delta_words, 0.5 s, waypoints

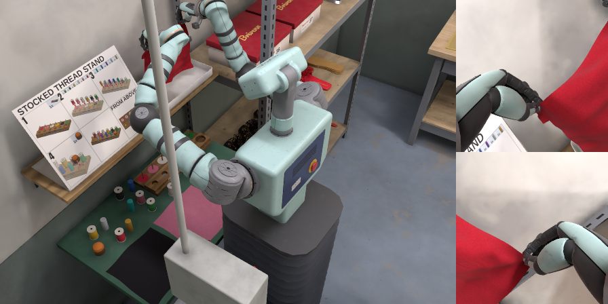R -194 883 1579, -35 88 32, -65 -47 59, 0, tips 13 39 102, 17 47 104, 3 45 103. L -302 891 1415, -35 88 32, 65 48 -59, 0, tips 12 -40 102, 19 -45 105, 4 -44 104. Base. Camera 1544, -2 71 71, 100 2 0

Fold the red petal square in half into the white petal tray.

R left 43 down 8 away 29 tipnear 2 tipright 3t503515493i499486494m500496498 L left 38 down 8 away 26 tipnear 2 tipright 3 open 1t504483491i498513494m500505497 B500500500
